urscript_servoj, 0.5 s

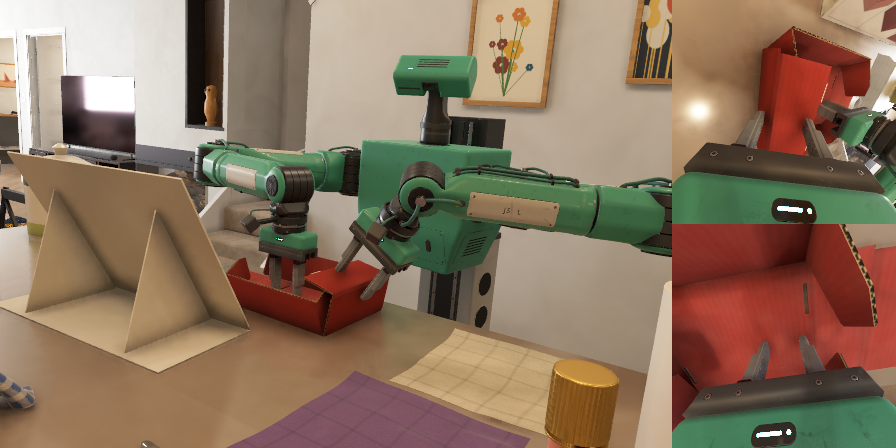R joints 94 16 -90 97 -87 90 -107, 535 23 935, 0 0 -100, 15 -99 0, 44. L joints 100 62 -93 116 113 -64 58, 522 191 999, 8 -55 -83, 11 -83 55, 58. Torso joints 555. Base. Camera 1220 814 1286, -70 -68 -20, -70 71 6
servoj([1.6356, 0.2792, -1.5770, 1.7001, -1.5105, 1.5713, -1.8726]) # right
rq_move(154) # right
servoj([1.7449, 1.0740, -1.6225, 2.0207, 1.9808, -1.1146, 1.0171]) # left
rq_move(122) # left
set_torso([0.555])
set_base([0.000, 0.000, 0.0000])

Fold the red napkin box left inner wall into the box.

servoj([1.6181, 0.2779, -1.5900, 1.6943, -1.5235, 1.5563, -1.8770]) # right
servoj([1.8310, 0.9178, -1.6967, 1.9885, 1.8674, -1.2994, 1.1779]) # left
rq_move(130) # left
set_torso([0.552])
set_base([0.000, 0.000, 0.0001])
